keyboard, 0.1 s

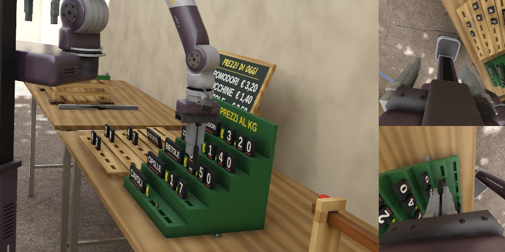R 42 341 1250, 0 100 2, -92 1 -39, 9. L -499 91 1835, 0 100 0, 93 0 -37, 94. Base. Camera 545, 2 22 98, 100 -9 0

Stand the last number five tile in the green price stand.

R> d1 f21 s3 x9
